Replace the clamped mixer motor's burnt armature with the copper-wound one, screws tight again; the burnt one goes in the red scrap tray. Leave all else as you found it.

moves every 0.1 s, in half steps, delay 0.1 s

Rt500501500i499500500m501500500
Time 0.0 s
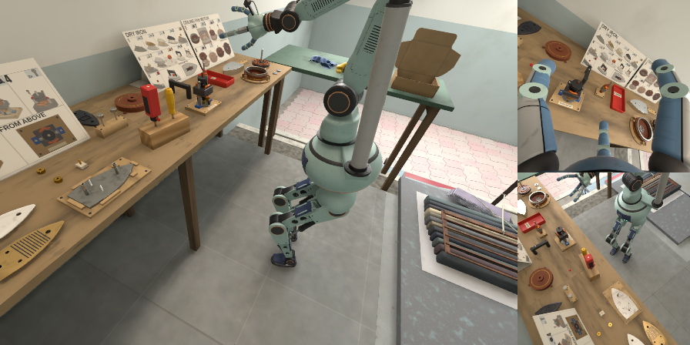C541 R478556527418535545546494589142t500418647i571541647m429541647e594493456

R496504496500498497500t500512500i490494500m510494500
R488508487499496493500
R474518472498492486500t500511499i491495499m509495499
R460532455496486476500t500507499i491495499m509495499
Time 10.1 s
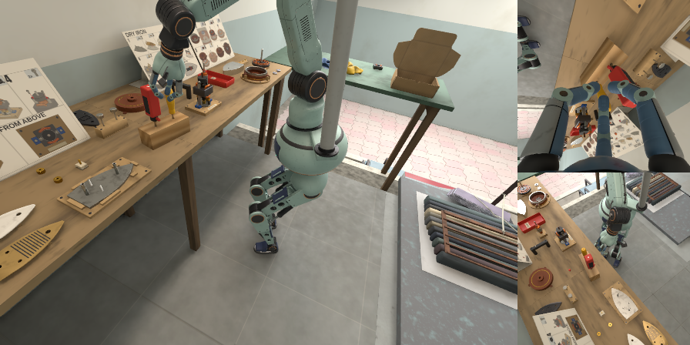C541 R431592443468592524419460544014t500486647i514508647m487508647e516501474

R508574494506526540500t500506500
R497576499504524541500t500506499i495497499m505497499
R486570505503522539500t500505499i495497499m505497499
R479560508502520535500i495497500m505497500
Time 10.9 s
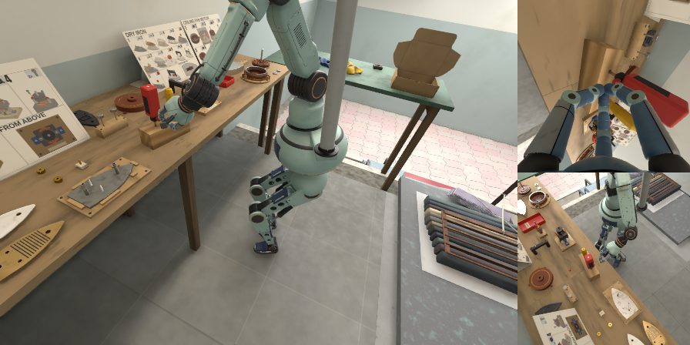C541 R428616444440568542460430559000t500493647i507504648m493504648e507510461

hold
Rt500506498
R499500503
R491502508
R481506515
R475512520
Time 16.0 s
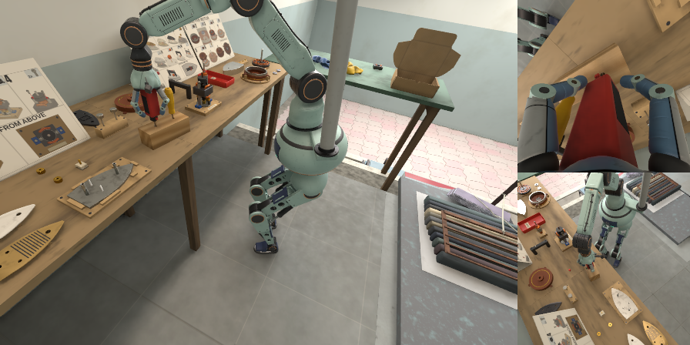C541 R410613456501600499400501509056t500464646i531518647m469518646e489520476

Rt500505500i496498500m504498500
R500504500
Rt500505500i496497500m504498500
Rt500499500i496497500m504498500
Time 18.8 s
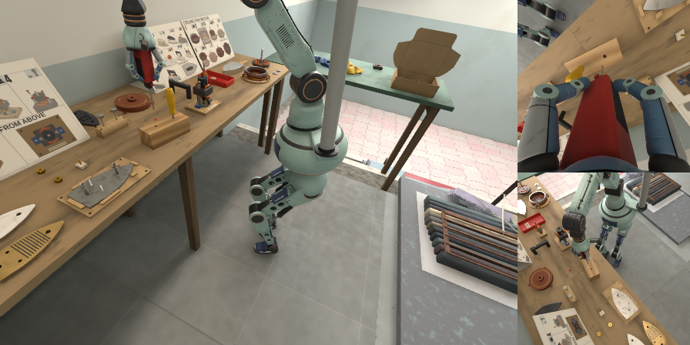C541 R410581461501600499400500494039t500469646i521512646m476515646e494515478

R506448586500440500500
R514458587500438500500
R519462591501434502500
R527470591501436502500
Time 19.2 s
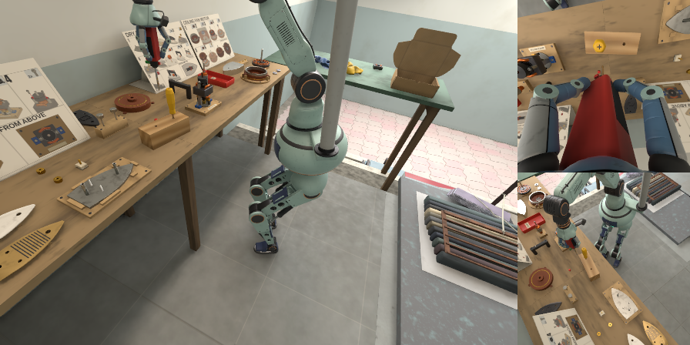C541 R411570480501600498414500450039t500469646i521512646m476515646e497512485

R532474592501436502500i470483480m531479479
R537480591503434501500
R540484589503436501500
R546490587502438499500
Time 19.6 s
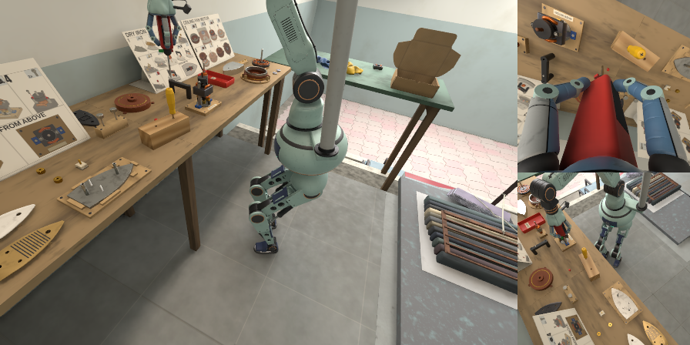C541 R419566500500600499448499415039t500469646i520512646m476514646e504507492

R550498587500438500500
R552506586501440502500
R554514582503444501500
R551526570502450499500
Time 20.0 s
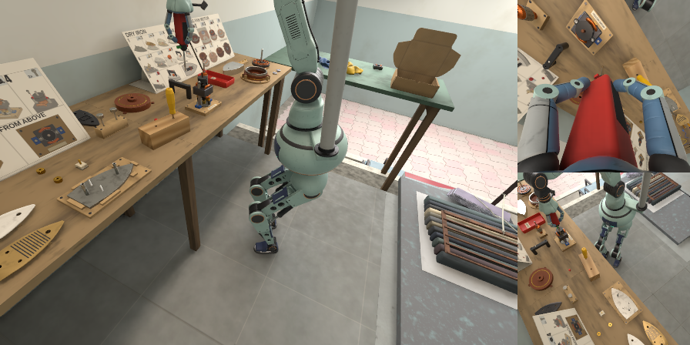C541 R431567522500600499497499400039t500469646i520512646m476514646e515501496

R542536554502458499500
R527534532503470501500
R513524515503482501500
R505512504
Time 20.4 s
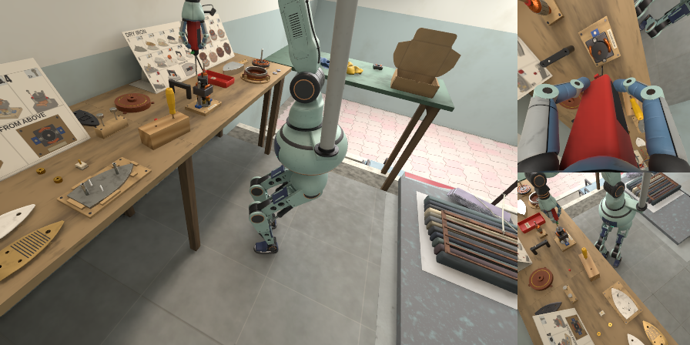C541 R438573530500600500519500402039t500469646i520512646m476514646e518500497

R500504500500498500500
hold
hold
R506506498
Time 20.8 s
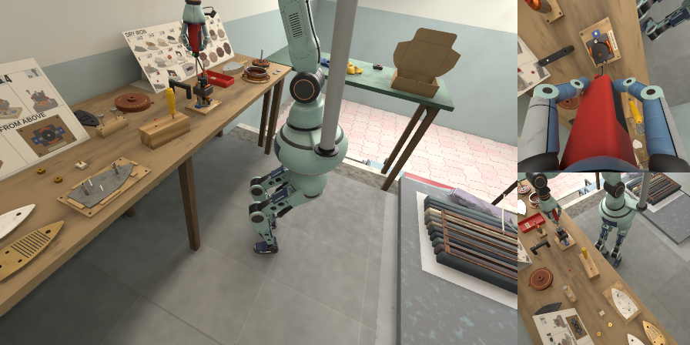C541 R438575530500600500521500402039t500469646i520512646m476514646e518500497

R510514498
R508516497
R504514499
R502514499
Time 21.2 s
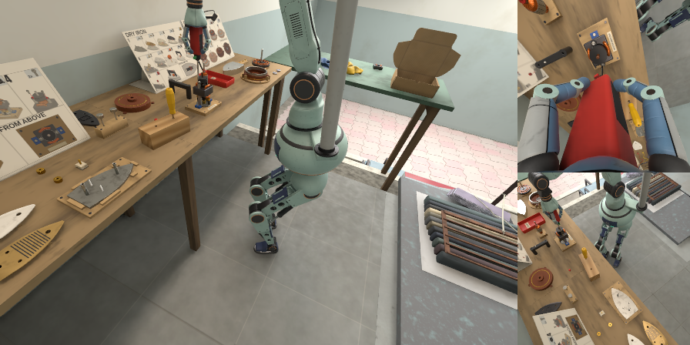C541 R439578529500600500521500402039t500469646i520512646m476514646e519499497

R500514500
R500516500
R500518500
hold
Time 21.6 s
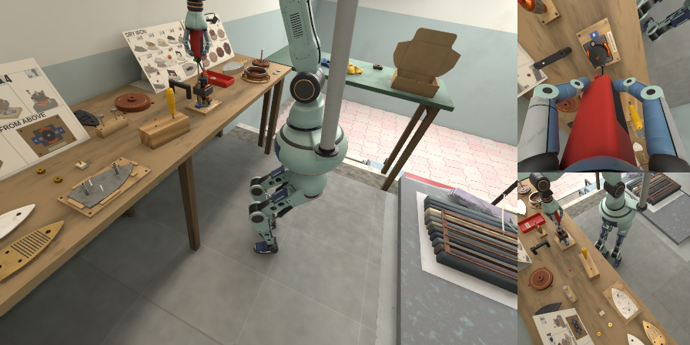C541 R440580529499600500521500402039t500469646i520512646m476514646e519499497

Rm532481480
hold
hold
hold
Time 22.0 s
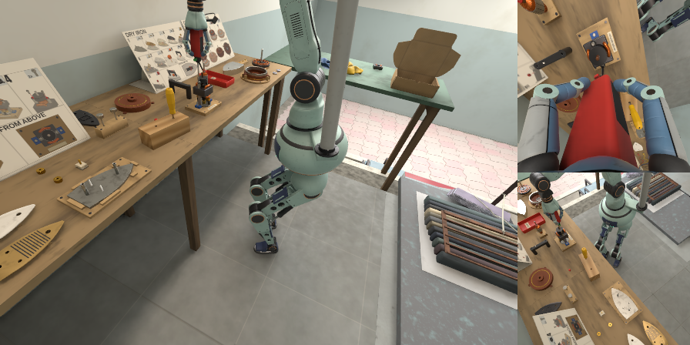C541 R440580529499600500521500402039t500469646i521512646m477515646e519499497

hold
hold
hold
hold
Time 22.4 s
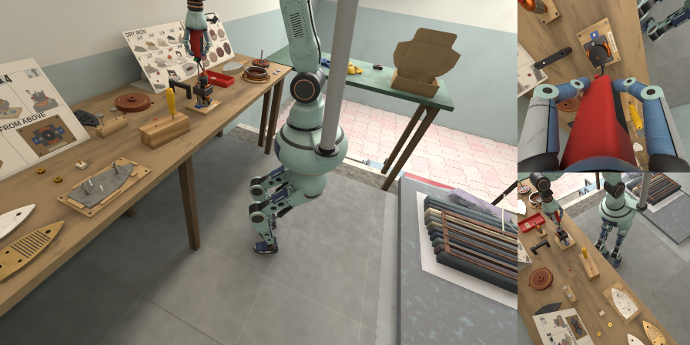C541 R440580529499600500521500402039t500469646i521512646m477515646e519499497

hold
hold
hold
hold
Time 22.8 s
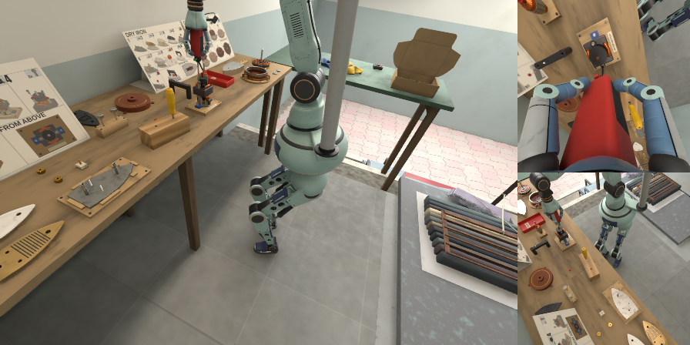C541 R440579529499600500521500402039t500469646i521512646m477515646e519499497

hold
hold
hold
hold
